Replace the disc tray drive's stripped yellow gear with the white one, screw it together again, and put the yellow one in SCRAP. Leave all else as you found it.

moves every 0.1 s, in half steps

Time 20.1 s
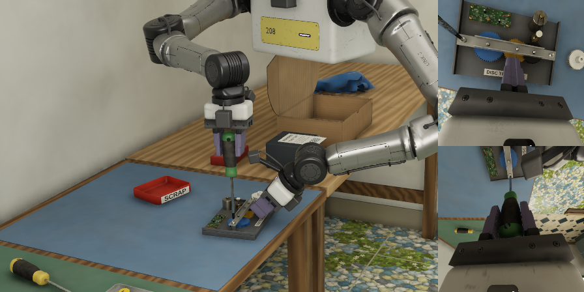C518 R497628627499600496593499462033e461578702 L510670642434570525535500594000e618612620

R500502500500600500500 L502512499
R502502499500602500500
R500502500500602500500
R500500500500602500500
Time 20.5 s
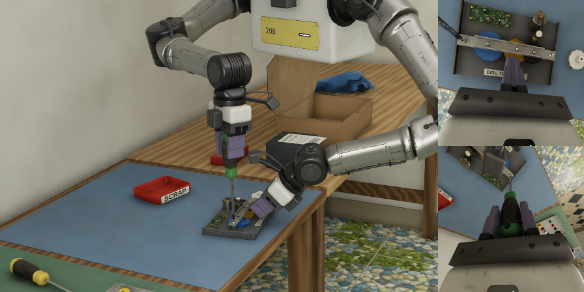C518 R497629627496600497543499410033e463579701 L510670642433570525535500594000e618612620

R500502500500602500500e513518495
R500502500500602500500
R500502500502594499500
R500500500500560500500
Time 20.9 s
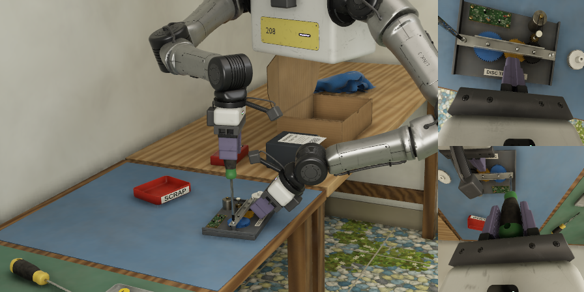C518 R497629627496600501473500404033e465583701 L510670642433570525535500594000e618612620

hold
hold
R500498500500500500500
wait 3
R499500503
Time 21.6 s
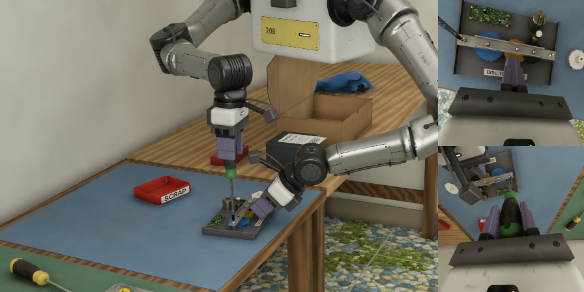C518 R497629627496600501463499407033e466583701 L510670642433570525535500594000e618612620

R499508503
R499514503502492499500
R500510500502454499500
R501506502500412500500
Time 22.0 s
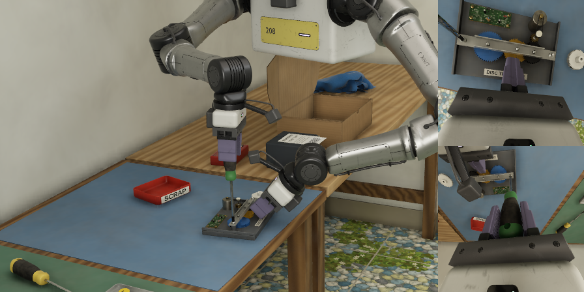C518 R497630627496600501484500401033e465583701 L510670642433570525535499594000e618612620

R501506502500390500500
R501506502500384500500
R501506502500384500500
R501506502500386500500
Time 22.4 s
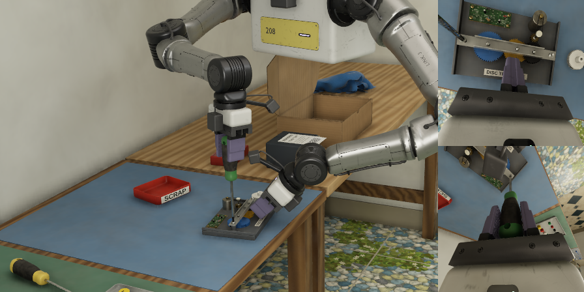C518 R497630627496600497562500421033e463580702 L510670642433570525535499594000e618612620

R501506502502384499500
R501506502502386499500
R501506502500384500500
R499506503500386500500
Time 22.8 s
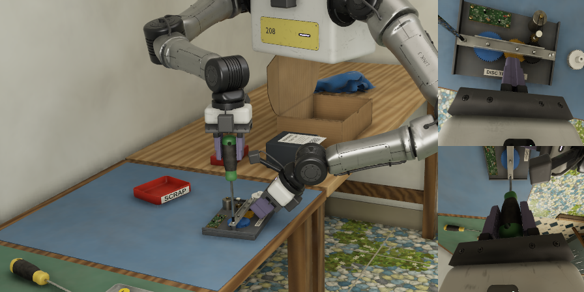C518 R497630627500600495600500493033e461578702 L510670642433570525535499594000e618612620

R499506503500386500500
R499506503500384500500
R501506502500384500500
R500506500500386500500
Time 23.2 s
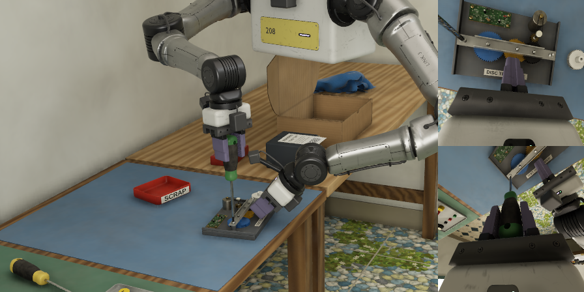C518 R497630627503600497573500569033e460576702 L510670642433570525535499594000e618612620

R500506500501386502500
R498506501500384500500
R499506503500384500500
R499506503500386500500
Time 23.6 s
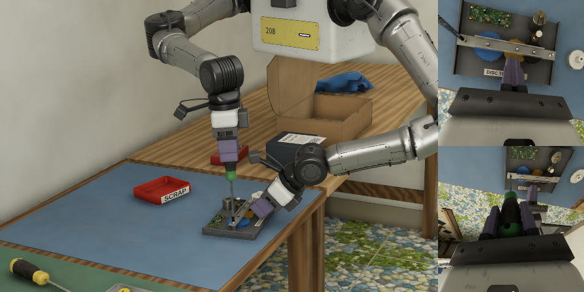C518 R497630627505600500499500600033e461575701 L510670642433570525535499594000e618612620

R501506502499386503500
R500506500501384502500
R498506501500384500500
R498506501500384500500
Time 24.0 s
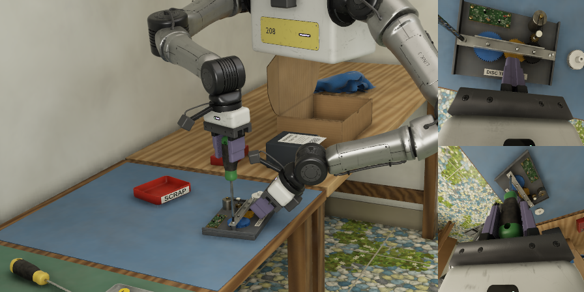C518 R497630627503600504425500566033e463573700 L510670642433570525535499594000e618612620

R501506502498386501500
R500504500498392501500
R500498500500430500500
R500490500500482500500
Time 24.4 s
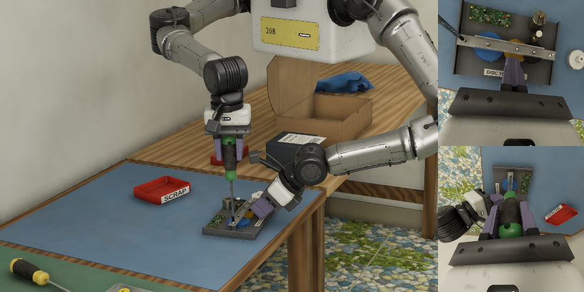C518 R497630627500600505401500511033e464572699 L510670642433570525535500594000e618612620

R500490500500542500500
R498494501500588500500e494508505
R500500500500608500500
R500500500500614500500
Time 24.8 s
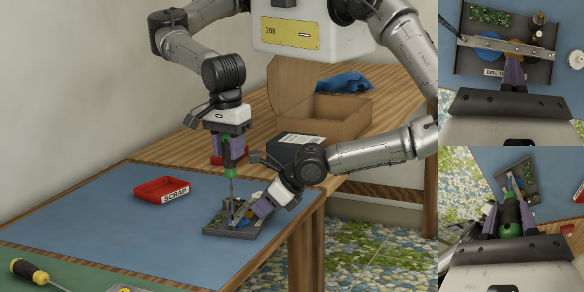C518 R497629627503600503426500567033e463573700 L510670642433570525535500594000e618612620

R501500502500614500500
R501500502500614500500
R500500500500614500500
R500500500500614500500
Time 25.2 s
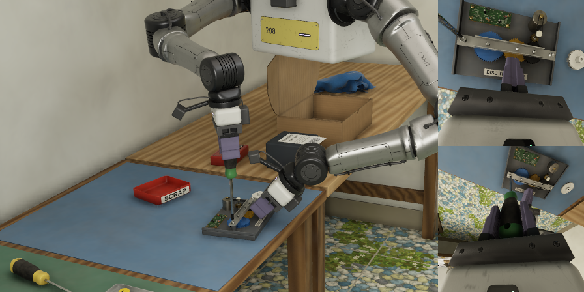C518 R497629627504600500499500600033e462574701 L510670642433570525535500594000e618612620

R500500500500614500500
R500500500500616500500
R500500500500614500500
R501500502500614500500
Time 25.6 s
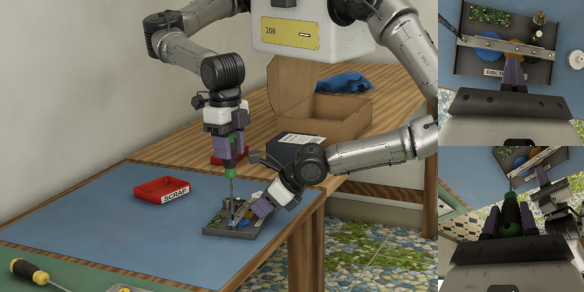C518 R497629627503600497573500568033e461575702 L510670642433570525535500594000e618612620

R501500502500614500500e499512503
R500500500500614500500
R500500500500616500500
R500500500500614500500
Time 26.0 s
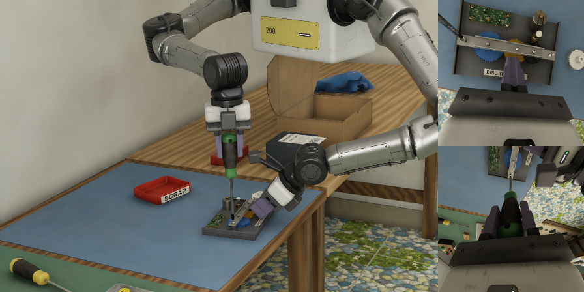C518 R497629627500600496600500491033e461577702 L510670642433570525535500594000e618612620

R500500500500614500500
R502500499500614500500
R503500501500614500500
R501500502500614500500
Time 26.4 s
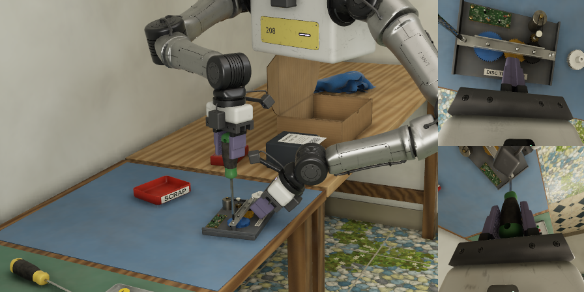C518 R497629627497600497561500421033e462578702 L510670642433570525535500594000e618612620

R500500500500614500500
R500500500500614500500
R500500500500614500500
R498500501500608500500
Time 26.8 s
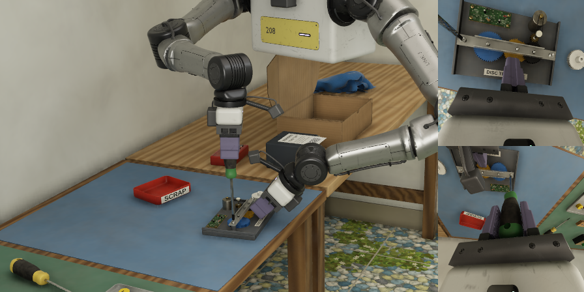C518 R497629627496600500483500401033e464580701 L510670642433570525535500594000e618612620

R500500500500568500500
R501500502500526500500
hold
hold
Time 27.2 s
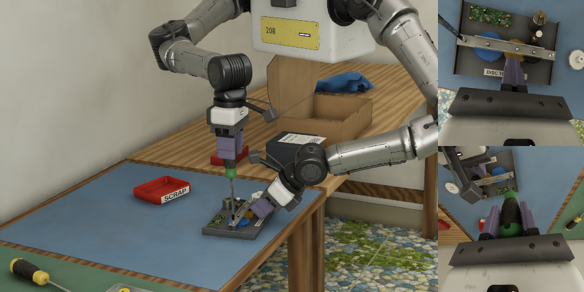C518 R497629627496600501463499407033e465581701 L510670642433570525535500594000e618612620

R500508500
R499514498500492500500
R500510500500454500500
R500504500500412500500
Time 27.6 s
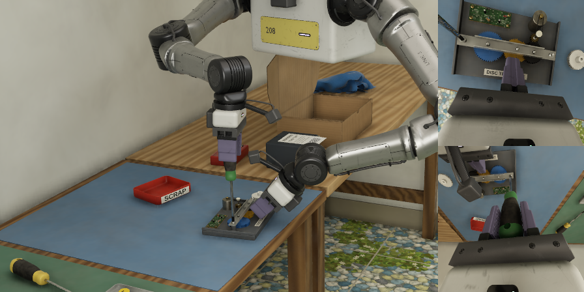C518 R497630627496600500484500401033e465581701 L510670642433570525535500594000e618612620

R501504502500390500500
R501504502500384500500e491500505
R501504502500384500500
R501504502500384500500
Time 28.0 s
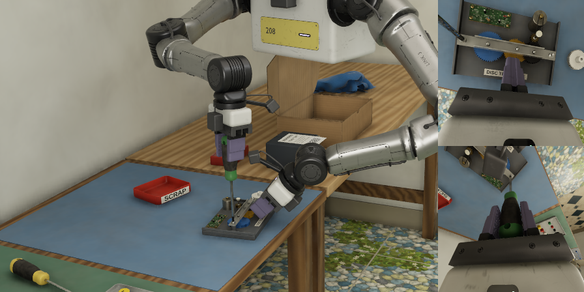C518 R497630627496600497561500421033e463580701 L510670642433570525535500594000e618612620

R501504502500384500500
R501504502500384500500
R500504500500386500500
R501504502500384500500
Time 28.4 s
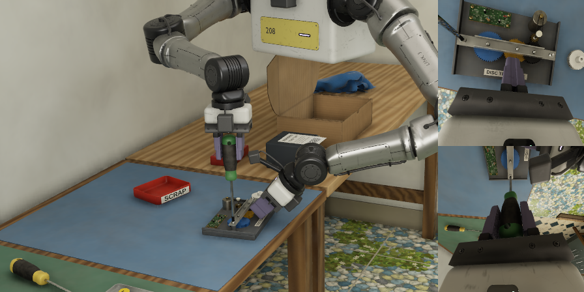C518 R497630627500600496600500492033e461578702 L510670642433570525535500594000e618612620

R499504503500384500500
R499504503500384500500
R498504501502384499500
R500504500500384500500
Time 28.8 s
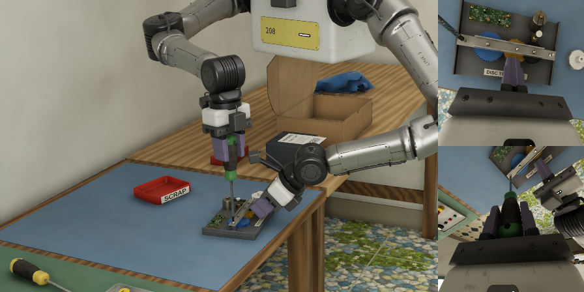C518 R497630627504600497573499569033e461576702 L510670642433570525535500594000e618612620

R501504502500386500500
R501504502500384500500
R501504502500384500500
R499504503500384500500
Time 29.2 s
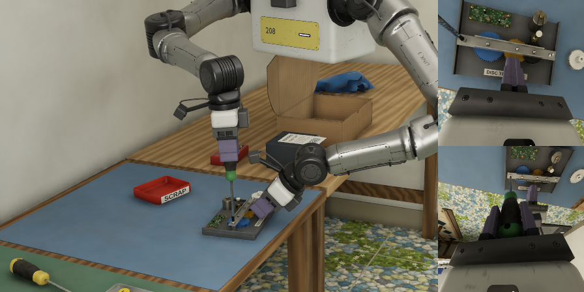C518 R497630627505600500499500600033e462574701 L510670642433570525535500594000e618612620

R499504503500384500500
R500504500500384500500
R500504500501384502500
R501504502498384501500
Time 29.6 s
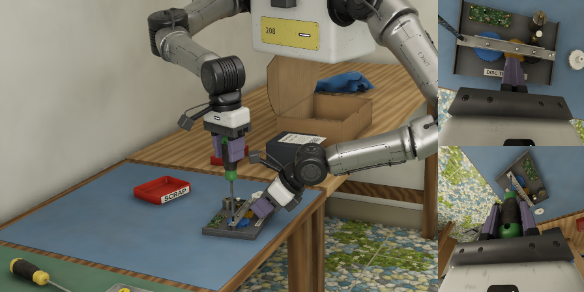C518 R497630627503600504425500566033e464573700 L510670642433570525535500594000e618612620

R499504503498384501500
R498504501500392500500
R500498500500430500500
R500490500498480501500
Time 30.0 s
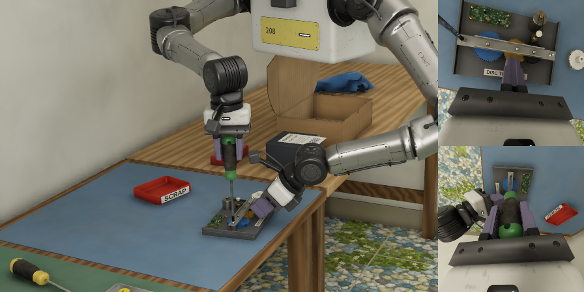C518 R497630627501600504401500511033e464572699 L510670642433570525535500594000e618612620

R500490500498540501500
R500494500500588500500 L500512500499500498500
R501500502502610499500
R501500502502614499500
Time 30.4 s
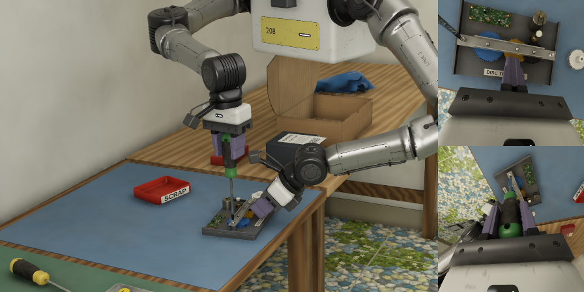C518 R497629627503600504426500567033e463572699 L510670642433570525535500594000e618612620

R500500500500614500500e494514505
R500500500500612500500
R498500501500614500500
R498500501500614500500
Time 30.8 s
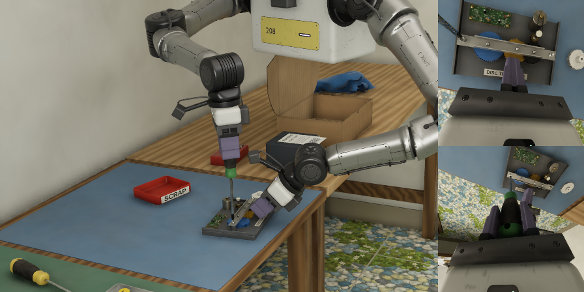C518 R496629627504600500500500600033e462574701 L510670642433570525535500594000e618612620

R501500502500614500500
R501500502500614500500
R500500500500616500500
R500500500500614500500
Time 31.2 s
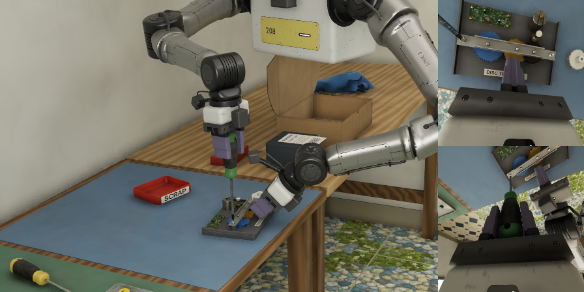C518 R497629627503600497574500568033e460575702 L510670642433570525535500594000e618612620

R500500500500614500500
R498500501500614500500
R498500501500614500500
R500500500500614500500
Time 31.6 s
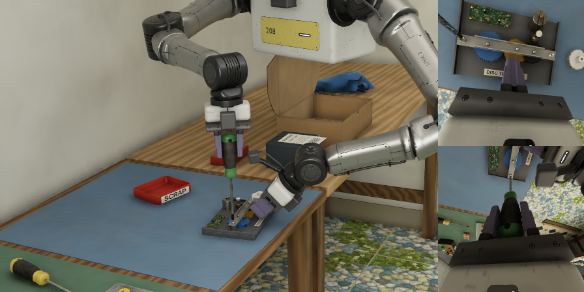C518 R496629627500600495600500492033e460575702 L510670642433570525535500594000e618612620

R502500499500614500500
R501500502500614500500
R499500503500614500500
R500500500500614500500
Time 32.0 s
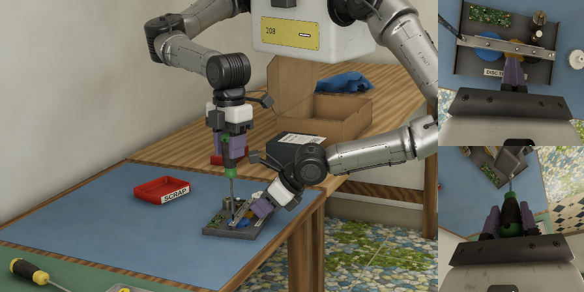C518 R497629627497600497561499421033e462577702 L510670642433570525535500594000e618612620

R500498500500614500500
R500498500500614500500
R500500500500614500500
R500502500500606500500e513520498
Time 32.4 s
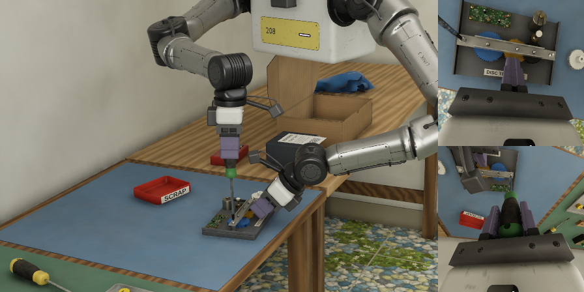C518 R497629627495600500483499401033e464579701 L510670642433570525535500594000e618612620

R500500500500568500500
R500500500500528500500
hold
hold
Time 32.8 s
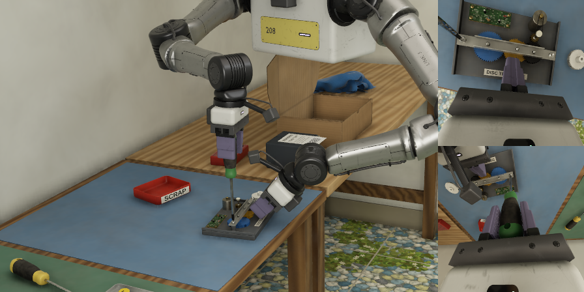C518 R497629627496600501463499407033e465581700 L510670642433570525535500594000e618612620

R499508503
R499514503500492500500
R499512503502454499500
R501508502502412499500
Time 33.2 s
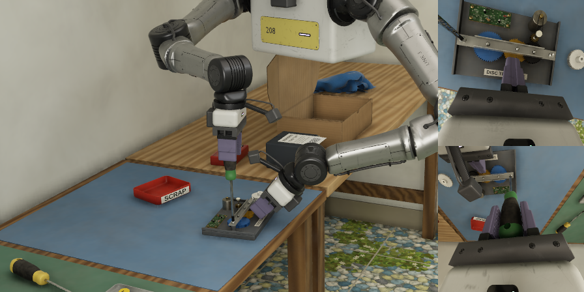C518 R497630627495600501484500401033e465581701 L510670642433570525535500594000e618612620

R501506502500390500500
R501504502500386500500
R499504503501384497500
R499504503502384499500
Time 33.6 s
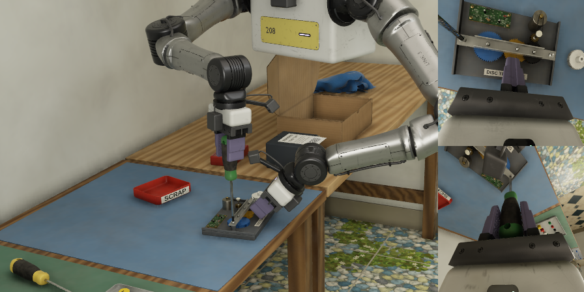C518 R496630627497600497561500421033e463578701 L510670642433570525535500594000e618612620

R501504502500384500500
R501504502500384500500
R501504502502384499500
R501504502502384499500
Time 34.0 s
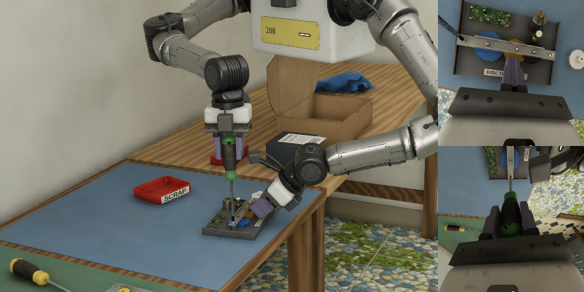C518 R497630627500600495600500492033e461576702 L510670642433570525535500594000e618612620

R499504503500384500500
R499504503500386500500
R499504503500384500500
R501504502502384499500
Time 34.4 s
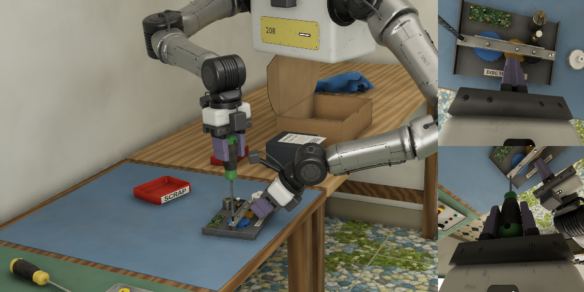C518 R497630627503600496573500569033e460575702 L510670642433570525535500594000e618612620

R498504501503386501500
R499504503501386502500
R499504503500384500500
R498504501500384500500
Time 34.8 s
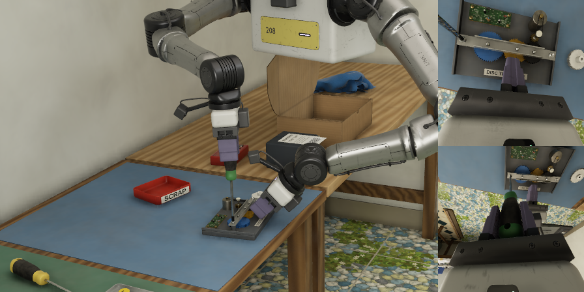C518 R497630627505600500499500600033e461574701 L510670642433570525535500594000e618612620

R500504500501384502500
R500504500501384502500
R498504501500384500500
R498504501500384500500
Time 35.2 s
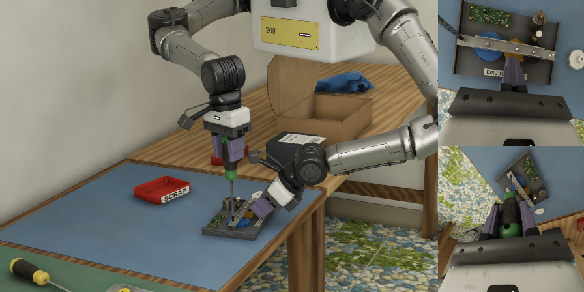C518 R497630627503600504425500566033e463572700 L510670642433570525535500594000e618612620

R500504500498384501500
R500504500498392501500
R500498500500430500500
R500490500500480500500
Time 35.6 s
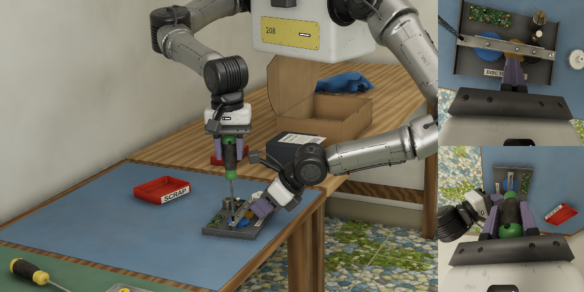C518 R497630627500600505401500511033e465571699 L510670642433570525535500594000e618612620

R498490501500542500500
R498494501500588500500
R499500503500610500500
R501500502500612500500e492512506
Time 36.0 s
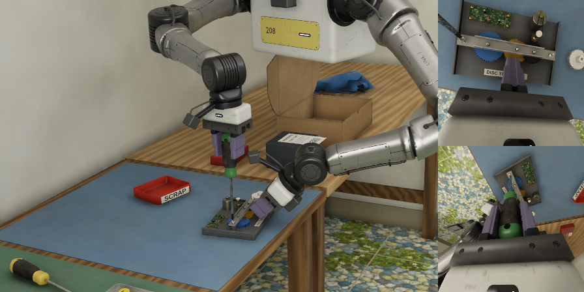C518 R496629627503600504426499567033e464571699 L510670642433570525535500594000e618612620

R500500500500614500500
R500500500500614500500
R498500501498614501500
R501500502500614500500
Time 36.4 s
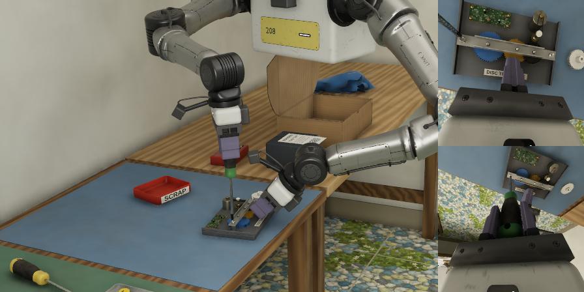C518 R496629627504600500499500600033e462573701 L510670642433570525535500594000e618612620

R501500502500614500500
R500500500500614500500
R498500501500616500500
R501500502500614500500
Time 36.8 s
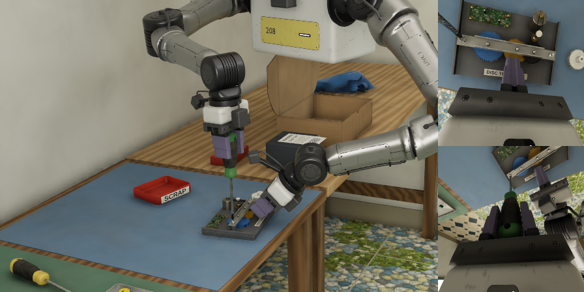C518 R497629627503600497573500568033e460573702 L510670642433570525535500594000e618612620

R501500502500614500500
R500500500500614500500
R500500500500614500500
R500500500500614500500
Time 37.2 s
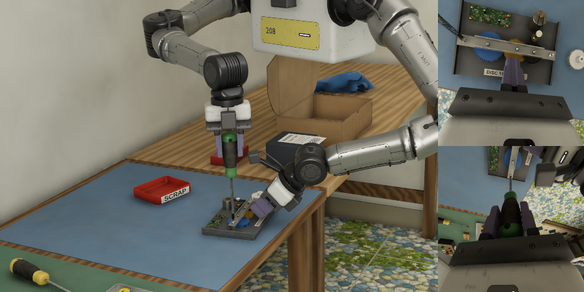C518 R497629627500600496600500492033e460574702 L510670642433570525535500594000e618612620

R501500502500614500500e504512500
R501500502500616500500
R500500500500616500500
R498500501500614500500
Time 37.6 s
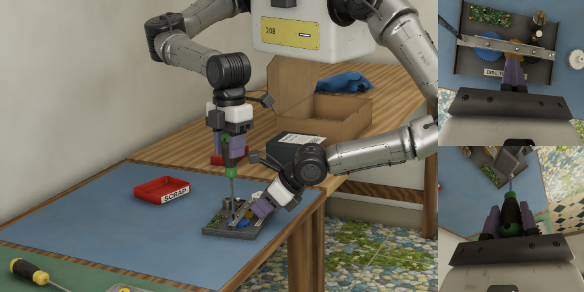C518 R497629627497600497561500421033e462576701 L510670642433570525535500594000e618612620

R500500500500614500500
R500500500500614500500
R500498500500614500500
R499500503500608500500
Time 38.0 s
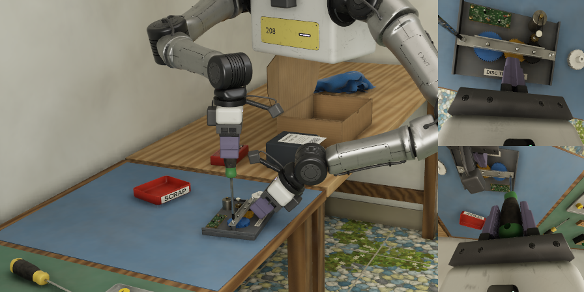C518 R497628627496600500483499401033e464578701 L510670642433570525535500594000e618612620

R501500502500568500500
R500500500502526499500
hold
R500500500500500500500
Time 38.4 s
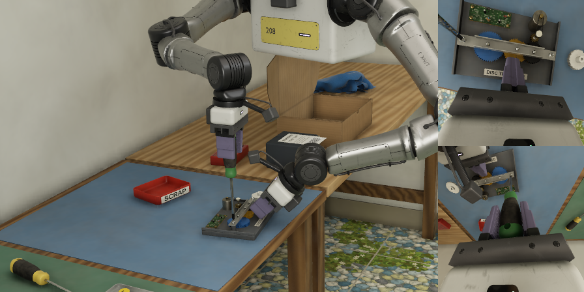C518 R497629627496600502463500407033e464579700 L510670642433570525535500594000e618612620

hold
hold
R498500501
R497502499
R497508499
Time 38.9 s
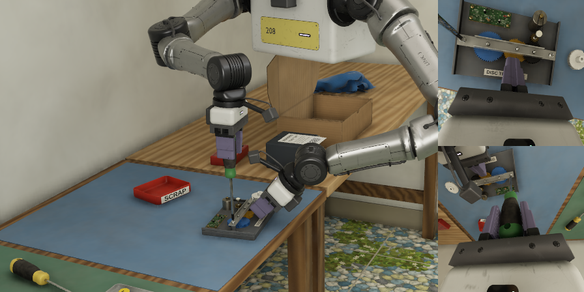C518 R496629627496600501463500407033e464579700 L510670642433570525535500594000e618612620

R500512500500492500500
R500510500500454500500
R500506500500412500500
R501506502500390500500
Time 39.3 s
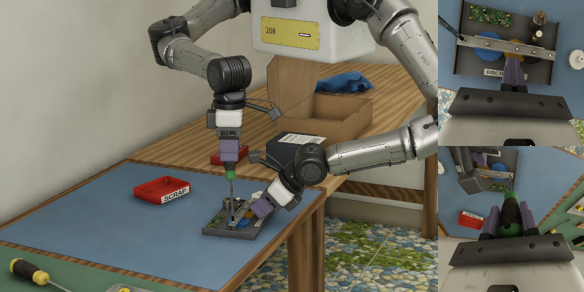C518 R496630626496600500504500400033e464578700 L510670642433570525535500594000e618612620

R501504502498386501500
R501504502500384500500
R499504503500386500500
R499504503500384500500
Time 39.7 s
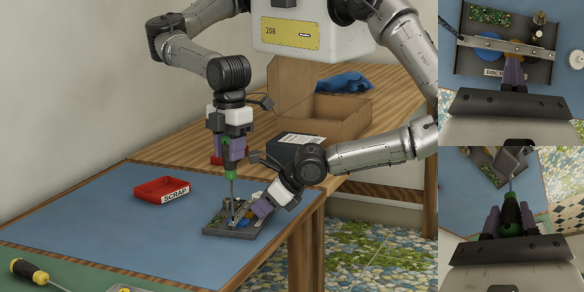C518 R497630627497600496576500435033e462576701 L510670642433570525535500594000e618612620

R499504503500386500500
R501504502500384500500
R501504502500384500500
R498504501500384500500
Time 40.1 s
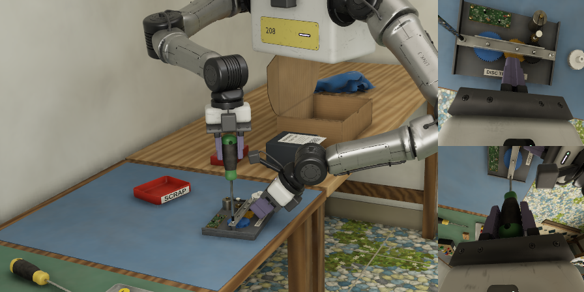C518 R497630627501600495599500513033e461575702 L510670642433570525535500594000e618612620

R498504501500384500500
R499504503500384500500
R499504503500386500500
R498504501500386500500
